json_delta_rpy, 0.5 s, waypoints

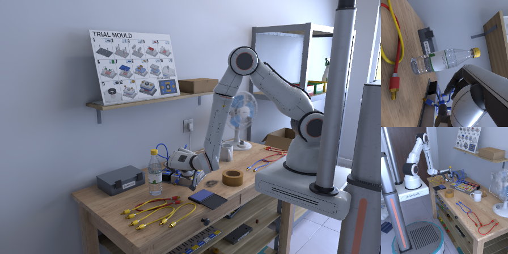R 594 180 76, 49 -53 -69, 87 36 34, 13, tips 24 42 155, 24 91 157, 9 62 105, -14 57 94, -30 56 84. Base. Camera -311 1085 641, 65 -71 -25, -74 -67 0

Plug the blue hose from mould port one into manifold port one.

{"arm": {"position": {"x": 31.4, "y": -21.7, "z": -54.1}, "rotation": {"roll": 1.5, "pitch": 0.6, "yaw": 0.4}, "thumb": {"thumb_x": 0.1, "thumb_y": -0.1, "thumb_z": -0.5}, "index": {"index_x": -0.3, "index_y": 0.1, "index_z": 0.0}, "middle": {"middle_x": -0.1, "middle_y": -0.2, "middle_z": 0.6}, "ring": {"ring_x": 0.0, "ring_y": 0.0, "ring_z": 0.2}, "little": {"little_x": 0.8, "little_y": 0.1, "little_z": 0.1}}, "base": {"forward": 0.1, "left": -0.1, "turn_left": 0.0}}
